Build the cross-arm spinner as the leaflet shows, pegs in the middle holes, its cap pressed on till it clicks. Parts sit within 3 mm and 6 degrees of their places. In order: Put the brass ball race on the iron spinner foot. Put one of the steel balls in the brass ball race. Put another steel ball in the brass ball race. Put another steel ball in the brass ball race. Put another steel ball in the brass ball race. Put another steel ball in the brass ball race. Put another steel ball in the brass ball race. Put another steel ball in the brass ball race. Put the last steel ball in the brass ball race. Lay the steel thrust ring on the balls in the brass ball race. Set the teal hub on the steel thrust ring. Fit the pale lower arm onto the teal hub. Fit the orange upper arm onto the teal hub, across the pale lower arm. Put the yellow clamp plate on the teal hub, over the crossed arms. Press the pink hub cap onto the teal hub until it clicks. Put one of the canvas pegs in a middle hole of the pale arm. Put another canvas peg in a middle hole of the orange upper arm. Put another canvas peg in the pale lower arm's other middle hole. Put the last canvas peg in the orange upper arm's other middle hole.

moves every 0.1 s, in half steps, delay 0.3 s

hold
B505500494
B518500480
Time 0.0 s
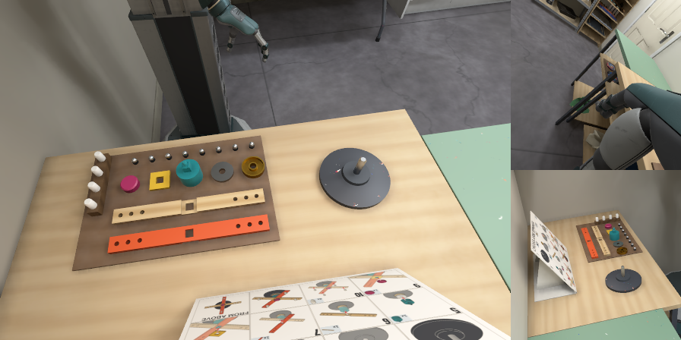C559 R484630434500600500594500466096t515488623i521606624m504606625e498501425

B532499465
B539499457
B535499462
B520500478
hold
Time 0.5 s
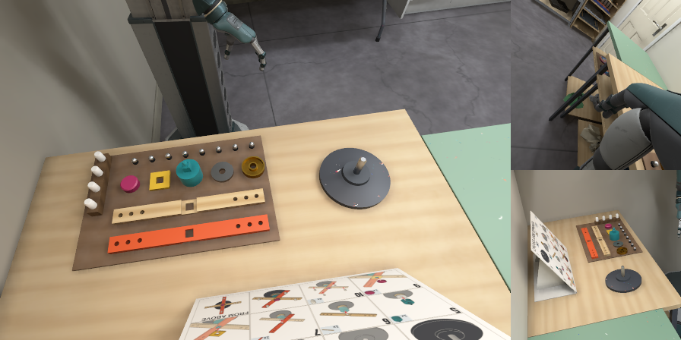C559 R481630421500600500592500460096t515488623i521606624m504606625e496501414

hold
hold
hold
hold
hold
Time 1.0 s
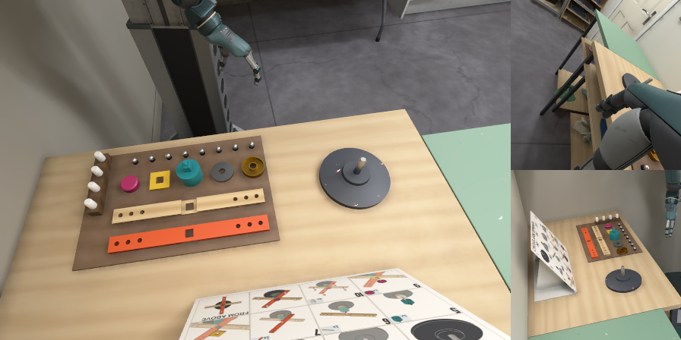C559 R479630411500600500589500455096t515488623i521606624m504606625e492501399

hold
R503498495500502500500
R513494475500506500500
R526486445500514500500
R538474409500522500500
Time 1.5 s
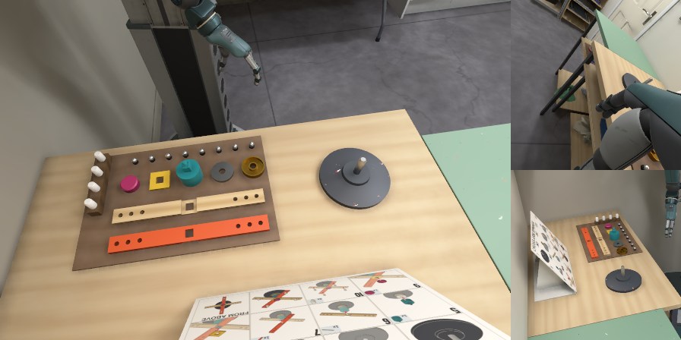C559 R479630410500600500589500455096t515488623i521606624m504606625e492501399

R542458371500530500500
R536440340500534500500
R518422315500538500500
R493406302499540502500
R467396303499540502500
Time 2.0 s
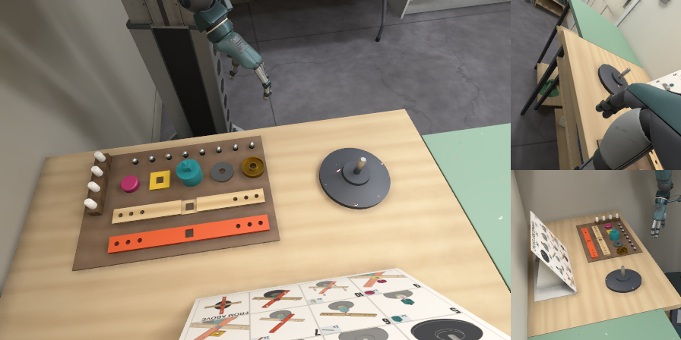C559 R487623388500600501579500439096t515488623i521606624m504606625e485489388

R446394318498538499500
R434400346498534499500
R434416381499526502500
R445440420499518502500
R466466456499510502500
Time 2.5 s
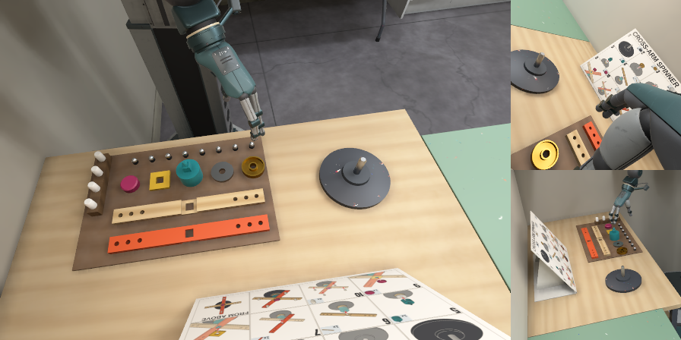C559 R483599341501600500553500416096t515488623i521606624m504606625e460461373

hold
hold
hold
hold
hold
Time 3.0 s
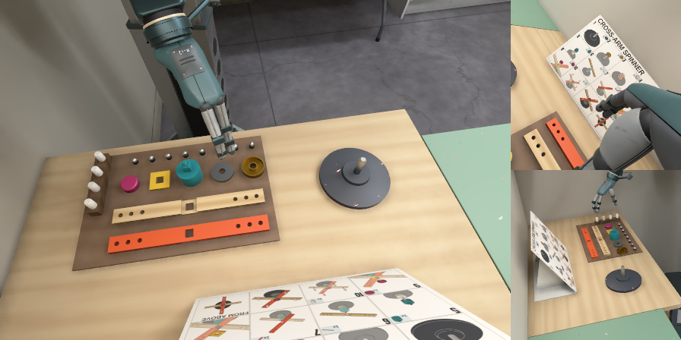C559 R474588326500600500544500410096t515488623i521606624m504606625e448450372

hold
R500506500
R500518500e500518500
R500532500e499532502
R499544502e500544500
R500550500e502550497
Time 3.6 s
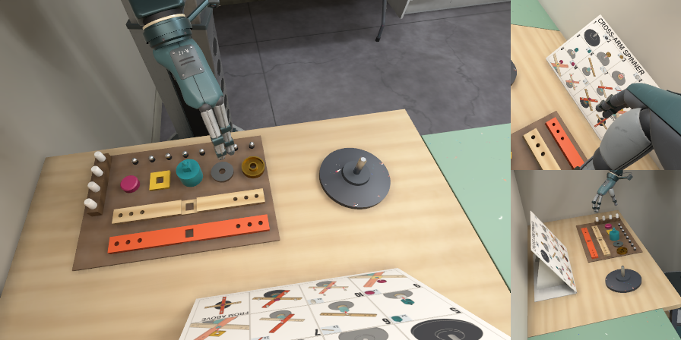C559 R474588326500600500544500410096t515488623i521606624m504606625e448451372

R500552500e502550497
R500550500e501548498
R500544500e500544500
R500540500e499542502
R500544500e500544500
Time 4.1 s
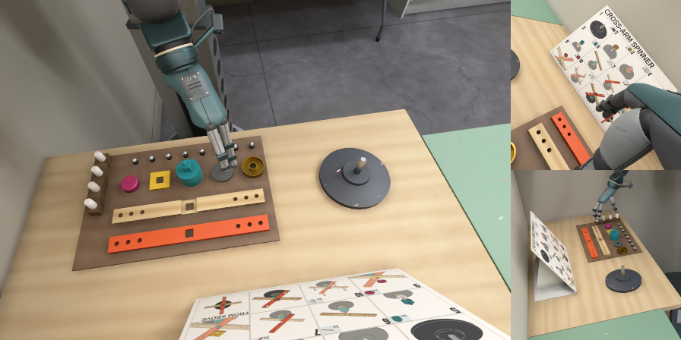C559 R474600326500600500544500410096t515488623i521606624m504606625e448462371

R500542500e500544500
R500542500e500542500
R500540500e500542500
R499536502e499538502
R500524500e496528507
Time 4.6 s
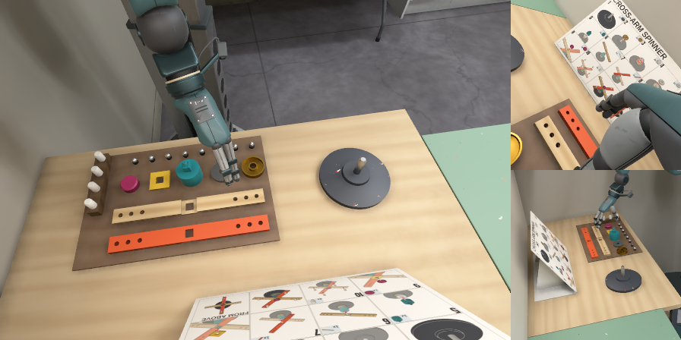C559 R474611326500600500544500410096t515488623i521606624m504606625e448474371

R500512500
hold
hold
hold
hold
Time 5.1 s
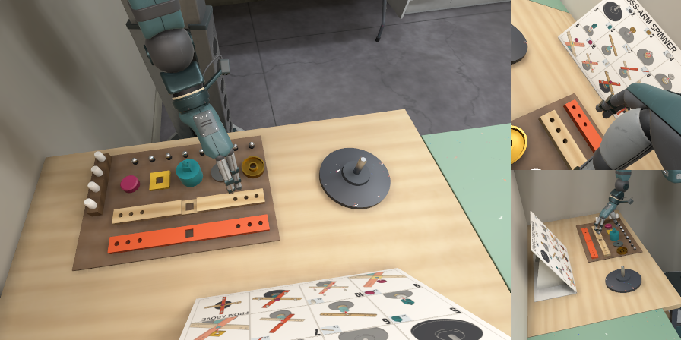C559 R474619326500600500544500410096t515488623i521606624m504606625e447482372

R504498505500498500500
R509502512t500505501i500495501m500494500
R524522526500494500500t500512501i500488501m500488500
R536548540500488500500i500487501m500488500
R546564551500484500500t500506500i500495500m500495500
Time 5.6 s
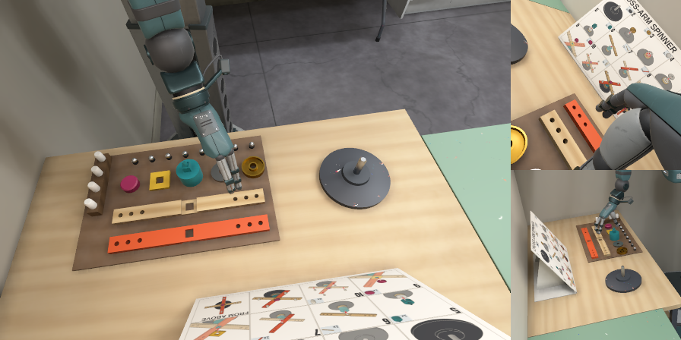C559 R474619326500600500544500410096t515488623i521606624m504606625e448481372

R550570556498484499500t500504500i500497500m500495500
R546560551498486499500t500508501i500496500m500497500
R535544539500488500500t500502500i500498500
R522524522t500509500i500496500m500498500
Rt500498500i500501500m500499500
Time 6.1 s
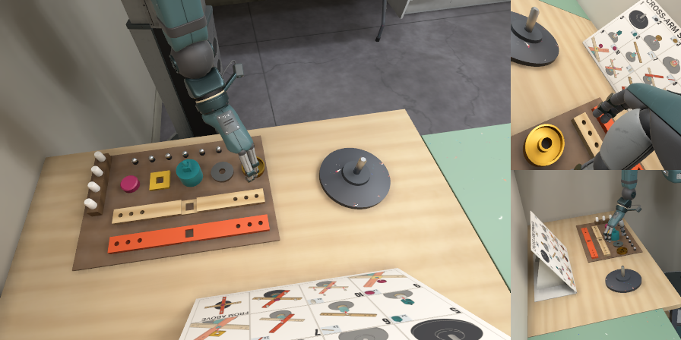C559 R483631337500600500553500415079t515500624i521593626m504594625e457491371

hold
hold
R502516501
R502532501500500500500
R500538500
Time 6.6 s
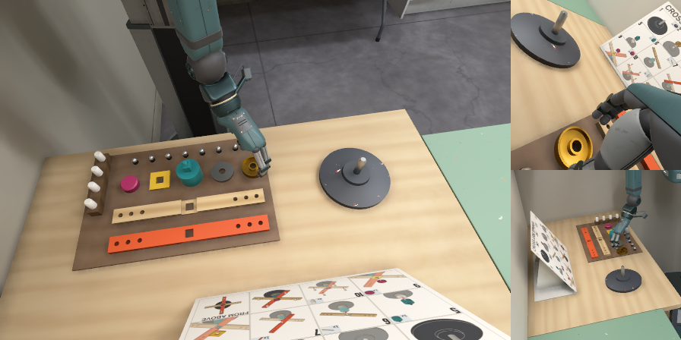C559 R488637342500600500558500418071t515504625i521591626m504591625e462497372

R500534500
R500526500
R499518502
R500510500
hold
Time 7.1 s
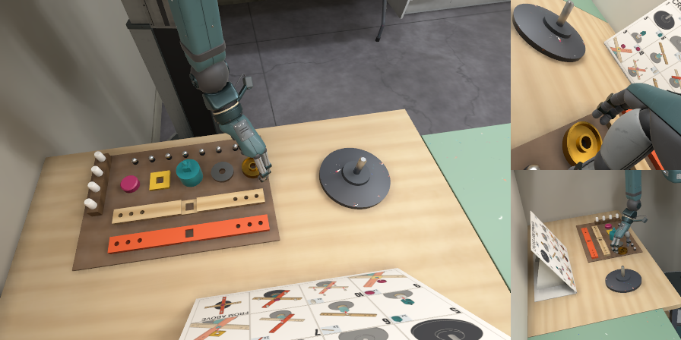C559 R488644342500600500558500418073t515503625i521591626m504591625e463503370

hold
Rt500503500i500496500m500495500
hold
Ri500496500m500495500
Rt500503500i500496500m500495500
Ri500496500m500495500
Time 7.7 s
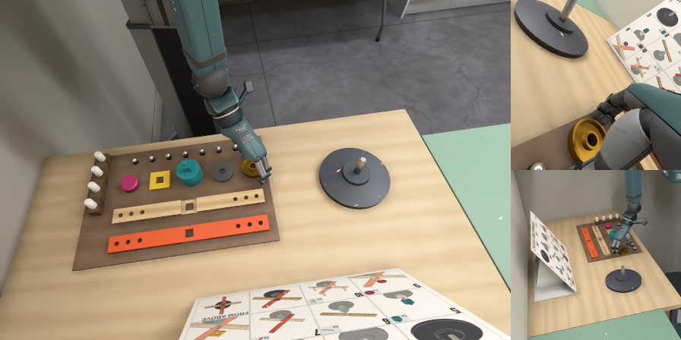C559 R488646342500600500558500418070t515504625i521589626m504589625e464506370

Rt500503500i500496500m500495500
Rt500503500i500496500m500495500
Ri500495500m500495500
Rt500503500i500495500m500495500
Rt500503500i500495500m500501500
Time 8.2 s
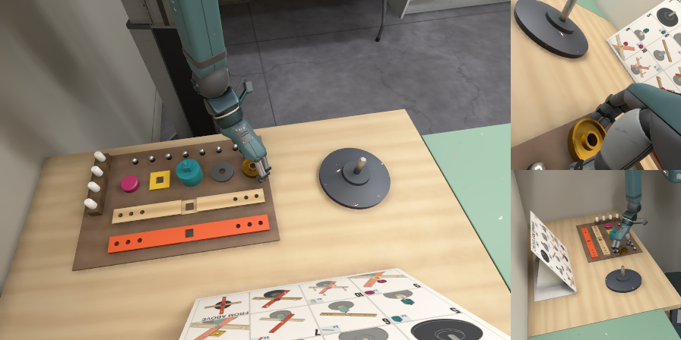C559 R488646342500600500558500418059t515508625i521583626m504582625e464506370

Rt500501500i500499500m500499500
Rt500508499i500495499m500497499
Rt501515499i500491499m500494499
Rt501516498i500489498
R500498500t501518498i500487498m500492499
R502488501m500492499
R507476500500498500500
R525472497500496500500
R546474493500492500500
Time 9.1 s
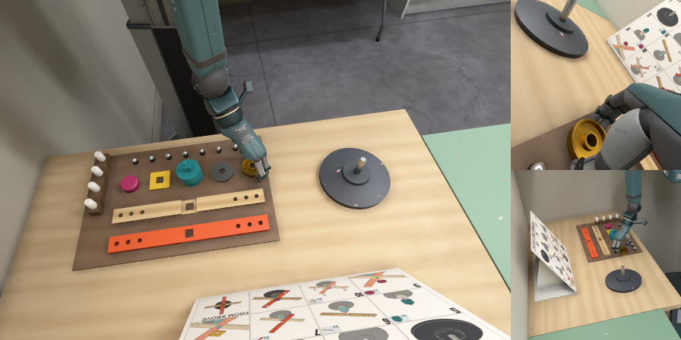C559 R488646342500600500558500418053t515511624i521579625m504579625e464506370

R569470490500490500500
R584466488500486500500
R594462487500486500500
R599462487500486500500
R602462489500488500500
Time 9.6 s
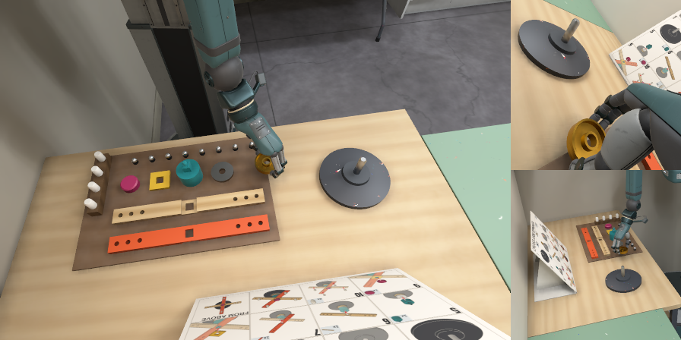C559 R499639341500600500563500422053t515511625i522578625m504578626e466501374

R602460489498488499500
R601462488498488499500
R601464488500488500500
R601472488500490500500
R595482489499492497500
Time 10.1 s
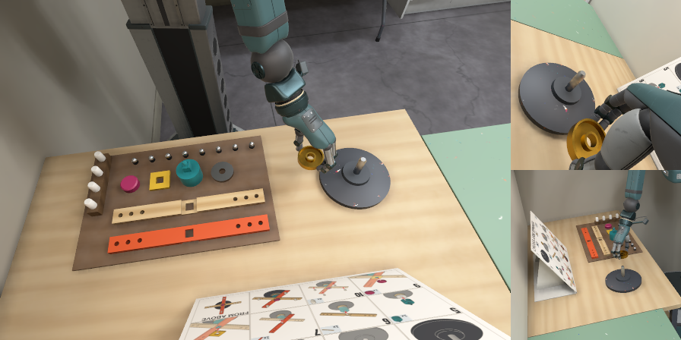C559 R525629337500600500572500431053t515511625i522578625m504578626e473498381

R577492493499494497500
R557496495498494499500
R532498498
hold
hold
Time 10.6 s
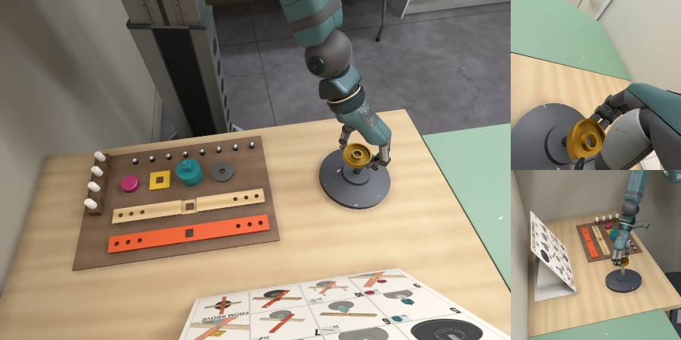C559 R548625334500600500577500436053t515511625i522578625m504578626e479504385

R500498500
hold
hold
R500502500
R500504500499498502500
R500504500
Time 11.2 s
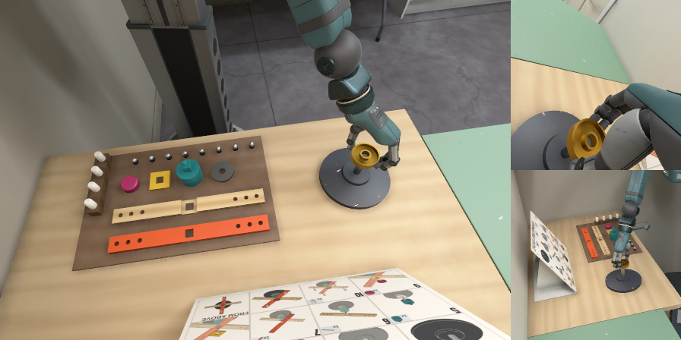C559 R551625334500600500578500437053t515511625i522578625m504578626e480506386

R500506500497498501500
R500508500
R500510500500500500500
R500512500
R500516500
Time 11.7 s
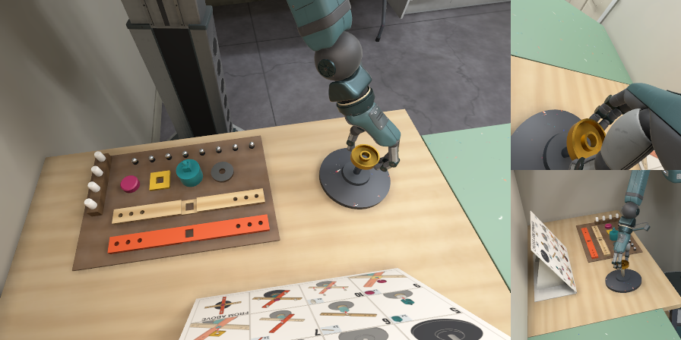C559 R551626334500600499579500439053t515511625i522578625m504578626e481507385

R500522500
R499530502
R500532500
R500532500
R500530500
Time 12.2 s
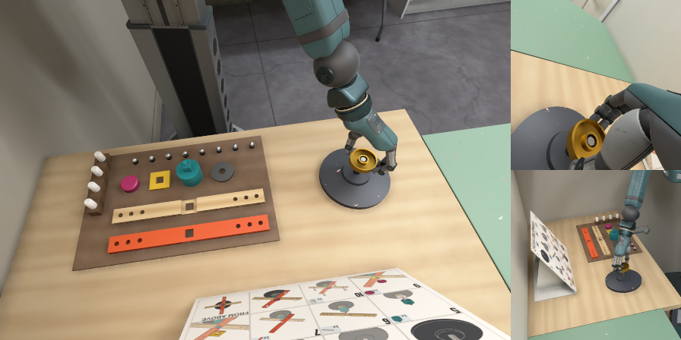C559 R551630334500600499579500439053t515511625i522578625m504578626e481511385

R499528502
R500520500
R500512500
R500504500
hold
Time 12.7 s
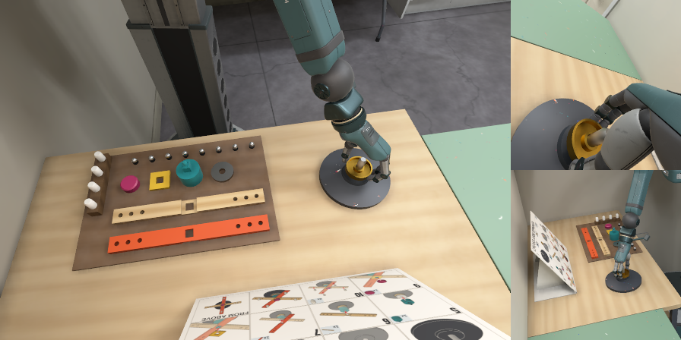C559 R551638334499600499579500439053t515511625i522578625m504578626e482518384

hold
R500500500t500509499i499494499m500496499
Rt500501500i500500501m500499500
Rt500498500i500502500m500502500
Rt500496500i500504500m500505500
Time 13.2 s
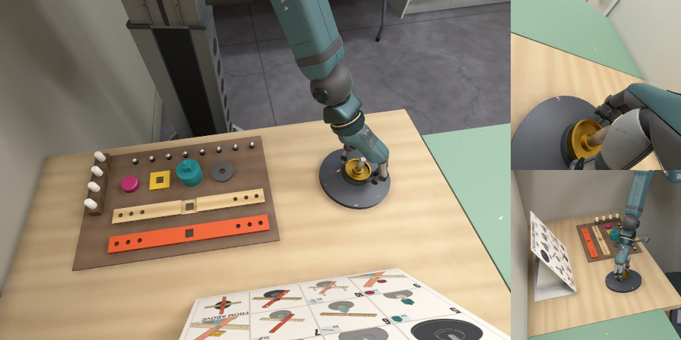C559 R551640334500600499579500439053t515510624i522578625m504578626e482520384

Rt500493500i500510500m500511500
Ri500509500
Rt500499500i500505500m500506500
Rt500502500m500501500
R497490501
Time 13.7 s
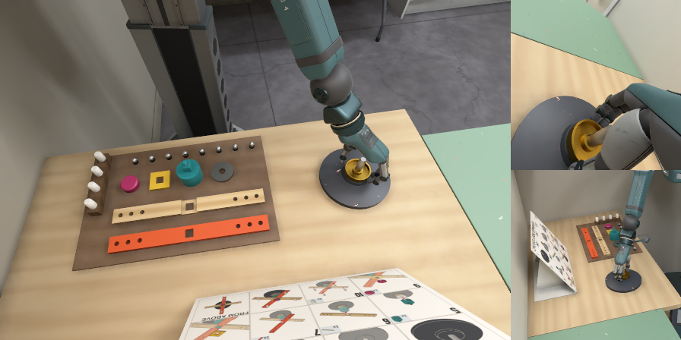C559 R551640334500600499579500439062t515506624i521583626m504583626e482520384

R497470501
R500448500
R500430500
R500430500
R500440500
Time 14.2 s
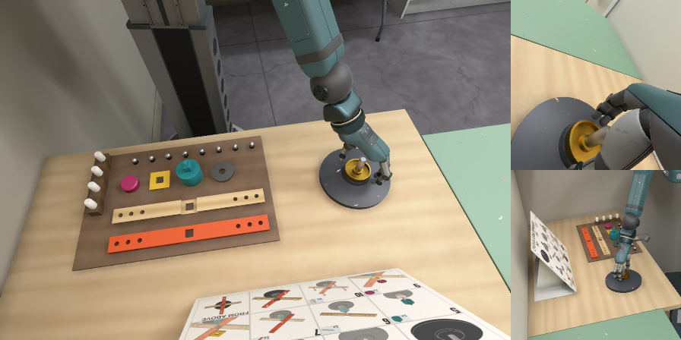C559 R551638334500600499579500439069t515505624i521588626m504589626e482517384

R500460500
hold
R500496500
hold
hold
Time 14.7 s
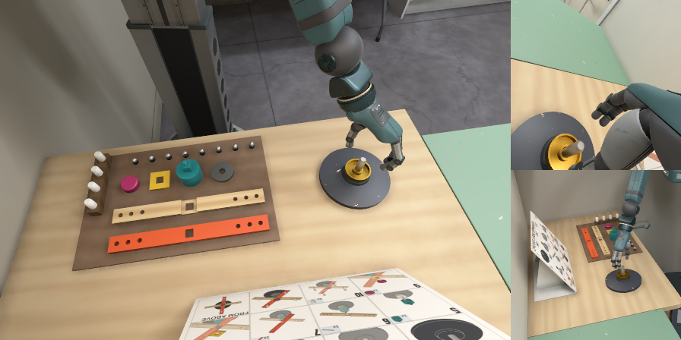C559 R551622334500600499579499439069t515505624i521588626m504589626e480504386

Ri500501500m500499499
Rt500496500i498505500m500488496
Rt500490500i496512500m501465480
Rt500485499i495514499m502460462
Rt500487498i496511498m502470459
hold
Ri499502499
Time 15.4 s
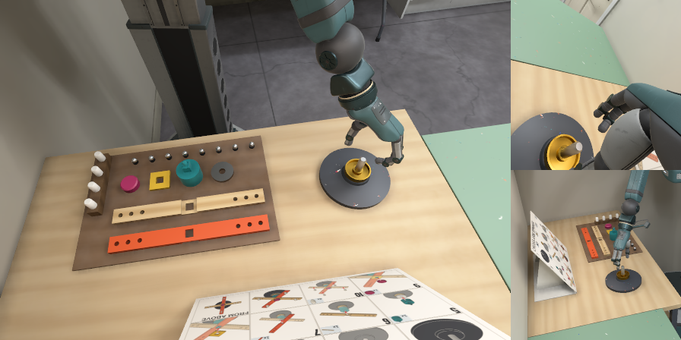C559 R551622334500600499579500439067t515498625i519597626m504564614e480504386

Rm500499493
hold
Rm500500496
R496496502
R488490504
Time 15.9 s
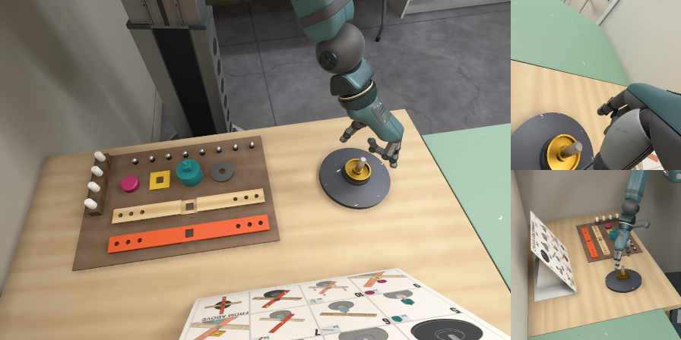C559 R551622334500600499579500439070t515488623i516602625m506544577e480504386

R473492510500502500500t500518502i499488501
R452504518
R431516526500504500500t500516501i500489500
R413522532500506500500t500512500i500492499
R403524537502508501500t500512500i500491500
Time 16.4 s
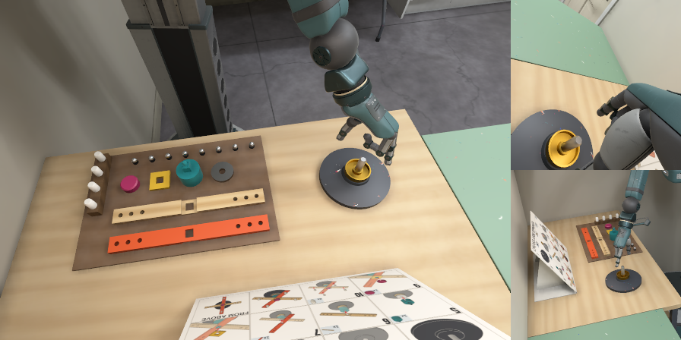C559 R547621335500600499578499438059t515496624i515596626m506544574e479501386

R399526540502508501500t500514500i500489500
R400526538500508500500t500511500i500488500
R400528538500510500500t500509500i500489500
R398526537502510501500t500505500i500491500
R398526537502510501500t501503499i501495499m500500499
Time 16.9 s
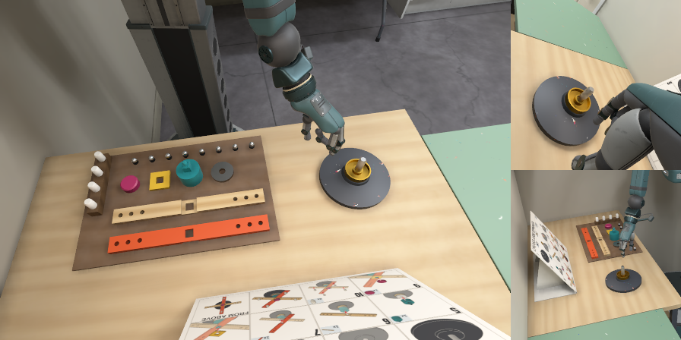C559 R524627344500600499575499433030t515517625i515580626m506544574e475494385

R401526536502512501500t500502500i500495500m501500500
R404526536502512501500t500503499i500495499m500500499
R414522530500510500500t501509498i501490498m500500498
R432516524500508500500t500502500i500498500m499500500
R456510515502506501500t500506499i500494499m500500499
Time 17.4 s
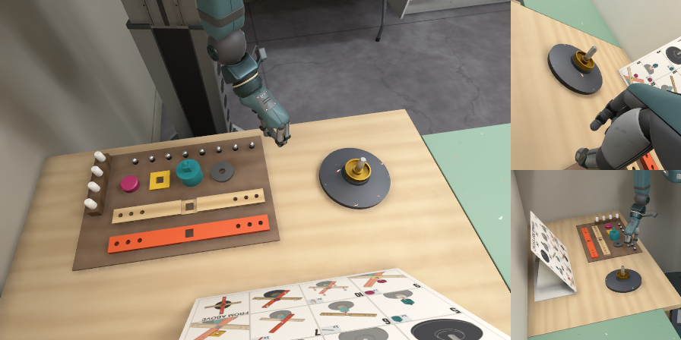C559 R498633354500600500568500427017t515524624i515569625m507543574e470493380

R480504507t499498501i499502501m500500502
R493502500t499498501i499503501
R498500499500500500500
hold
R502512501t500499500
